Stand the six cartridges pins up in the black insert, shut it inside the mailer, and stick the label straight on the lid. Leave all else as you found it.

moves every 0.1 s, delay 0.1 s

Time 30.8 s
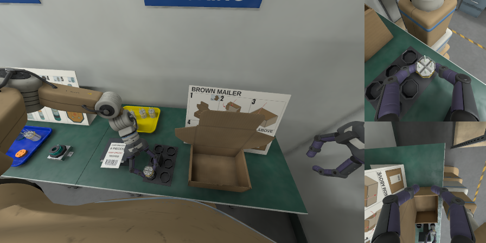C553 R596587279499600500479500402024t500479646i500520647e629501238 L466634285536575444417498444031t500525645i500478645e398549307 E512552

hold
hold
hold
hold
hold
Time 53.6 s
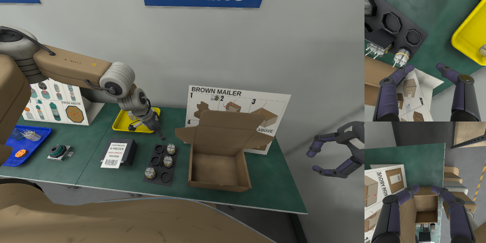C553 R596587279499600500479500402024t500479646i500520647e629501238 L473624330525596511455502589047t500532646i500468646e406532312 E512552

L466499541502510496500e479502491
L467499540502510496500e488501494
L467499542503510496500e494500497
L467499540503509496500
L467499540503509496500
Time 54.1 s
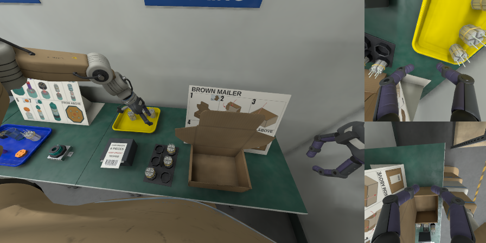C553 R596587279499600500479500402024t500479646i500520647e629501238 L456624352533594508472502596047t500532646i500468646e399532308 E512552

L467499540502509496500
L470499537502508497500
L477502529502506498500
L486505517502504499500
L493504507
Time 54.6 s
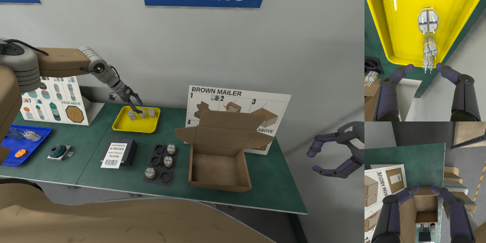C553 R596587279500600500479500402024t500479646i500520647e629501237 L441625370540591505485501599047t500532646i500468646e408537312 E512552

hold
hold
hold
hold
hold
L500499498
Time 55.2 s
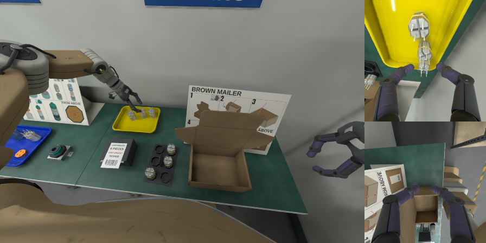C553 R596587279499600500479500402024t500479646i500520647e629501237 L440626371540591506486500599047t500532646i500468646e408538312 E512552

L501499497
hold
hold
hold
L500507498
L501516498500499499500
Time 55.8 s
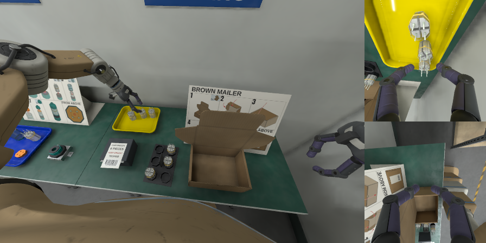C553 R596587279500600500479500402024t500479646i500520647e629501237 L441626371540591506486500599047t500532646i500468646e408538312 E512552

L501523498
L501522499500499500500t500495500i500505500
L500518499t500489500i500511500
L500512498i500511500
L500506498t500496499i500506499
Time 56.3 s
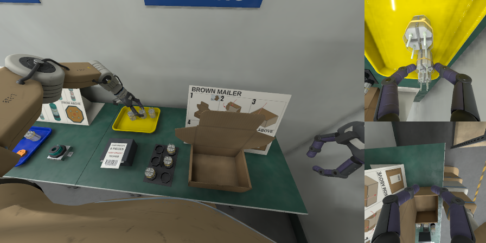C553 R596587278500600500479500402024t500479646i500520647e629501237 L441637371541591506485500599034t500525646i500474646e411546313 E512552

L500500498t500493497i500513496
L500486497500501500500t500487495i500521492
L502474493500502500500t500485495i500523492
L507467480500505500500t500483495i500524492
L513469465500509500500i500523492
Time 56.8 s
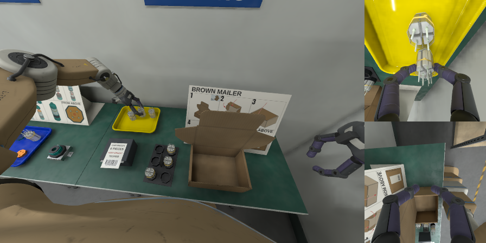C553 R596587278500600500479500402024t500479646i500520647e629501237 L442630367541591505488500599030t500523645i500477645e406539312 E512552

L517479454500513500500
L519491449500515500500t500484494i500524491
L520498448499515500500
L521499447499515499500
L520498447499515499500
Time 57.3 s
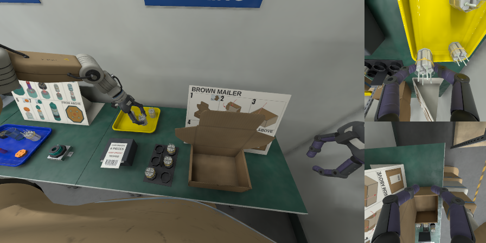C553 R596587279499600500479500402024t500479646i500520647e629501238 L451625346540591497509499600030t500523645i500477646e396533307 E512552

L520498447499515500500
L520499448499516500500
L520499449499515500500
L521499448499515500500
L520499449499515500500
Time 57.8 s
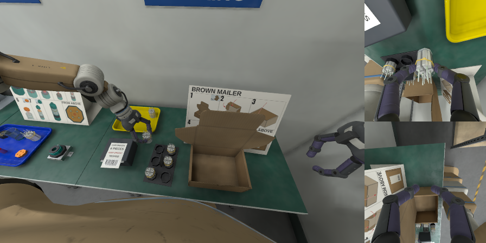C553 R596587279500600500479500402024t500479646i500520647e629501238 L462625319538592486535500594030t500523645i500477646e393532305 E512552

L518503453499514499500
L516509459499512499500
L510515473500507500500
L505517486500504500500
L501511495
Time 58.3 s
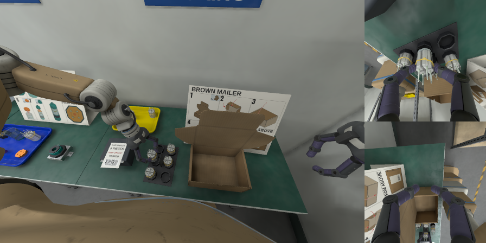C553 R596587279499600500479500402024t500479646i500520647e629501238 L469631299534591478553500585030t500523645i500477646e399537309 E512552

L499504498
hold
hold
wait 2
L500499500
hold
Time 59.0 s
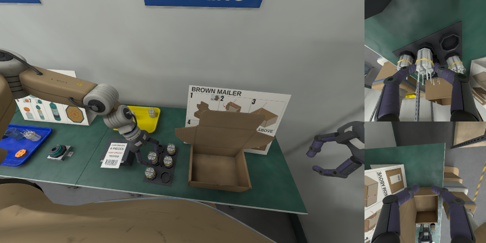C553 R596587279499600500479500402024t500479646i500520647e629501238 L469632299534591478554500584030t500523645i500477646e399538309 E512552

L500498500
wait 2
L499499499
L500500499
L502501499500501500500
L504502499500502501500
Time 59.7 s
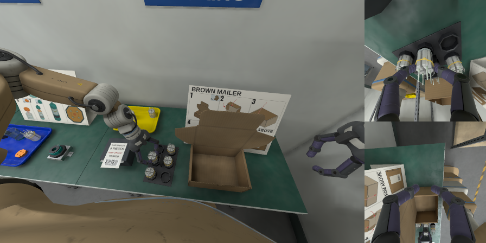C553 R596587279499600500479500402024t500479646i500520647e629501238 L469632299534591478554500584030t500523645i500477646e399538309 E512552

L504502499500503501500
L502502499500503500500
L500502499500502500500
L499503498
L499503498500498500500
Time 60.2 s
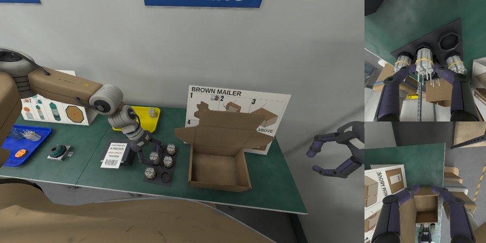C553 R596587279499600500479500402024t500479646i500520647e629501238 L471634299533591476557501582029t500523645i500477646e402539310 E512552

L499503499500494500500
L499504499
L500504499500499500500
L500504499500502500500
L500505499
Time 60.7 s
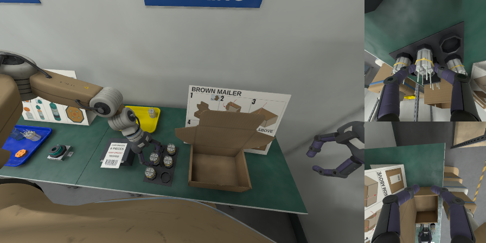C553 R596587279499600500479500402024t500479646i500520647e629501238 L471636299534592478553501585029t500522645i500477646e402541310 E512552

L500505499
L500504499
hold
hold
Lt500489497i500518495
Lt500497499i500505499
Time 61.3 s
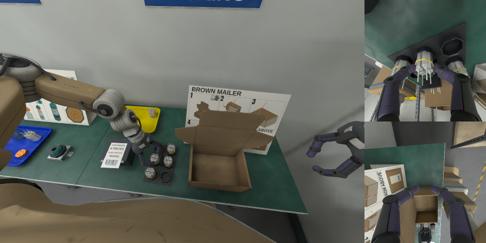C553 R596587279499600500479500402024t500479646i500520647e629501238 L471638299533591477554501584031t500523645i500476646e402542310 E512552

Lt500501500i500499500
L500499499t500503500i500497500
Lt500505500i500495500
L499495499t500508500i500494500
L499484500e499488500
L497472503501500500500t500504501e495478499
L490467513502500502500
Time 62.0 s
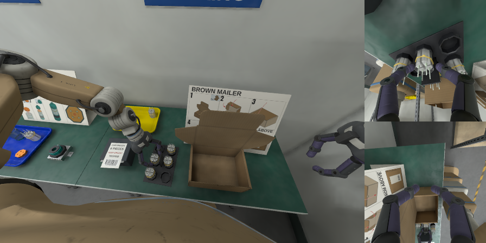C553 R596587279499600500479500402024t500479646i500520647e629501238 L470632300533592478554501584046t500532645i500469646e401538310 E512552

L481469526503500504500
L475480537503500506500
L471491543504500507500
L469498546504500507500
L469499546505500507500
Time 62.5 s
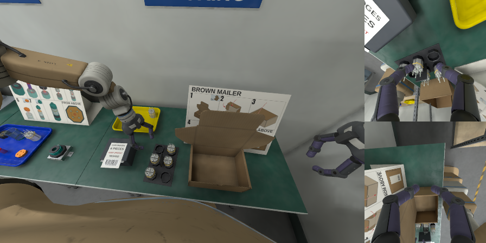C553 R596587279499600500479500402024t500479646i500520647e629501238 L458624319525595483554501584047t500532646i500469646e398529308 E512552

L469499545505500507500e506499503
L469499545506500508500e509500505
L469499546506499508500e514502507
L470499545505499507500e515504508
L469500544505500507500
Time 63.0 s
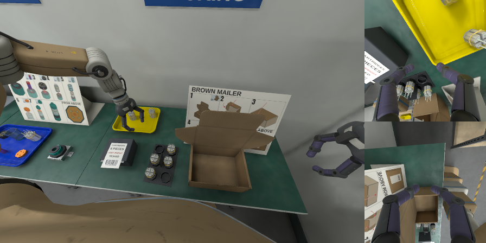C553 R596588279499600500479500402024t500479646i500520647e629501238 L442624343513599491553500585047t500532646i500469646e403529310 E512552

L469499545506500508500
L469498546506500508500e527509512
L472500542505500508500e532516513
L479504531504500506500e530518510
L486506520504500504500e522517507
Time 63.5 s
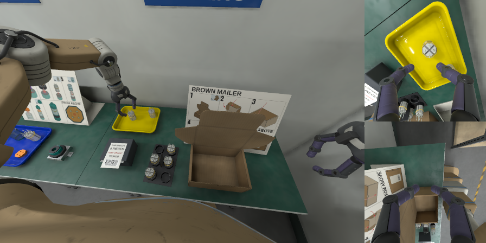C553 R596587278500600500479500402024t500479646i500520647e629501237 L428624363503600498553500585047t500532646i500469646e413532314 E512552

L493504509e512511503
Le506506502
hold
hold
hold
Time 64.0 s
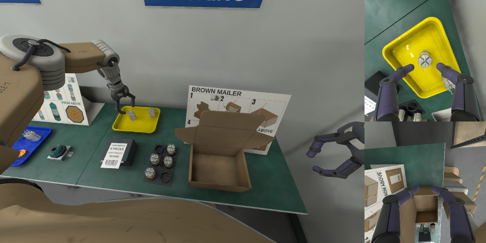C553 R596587279499600500479500402024t500479646i500520647e629501237 L425626367500600501553499585047t500532646i500469646e417537315 E512552

hold
L500499497
L500499496
hold
hold
hold
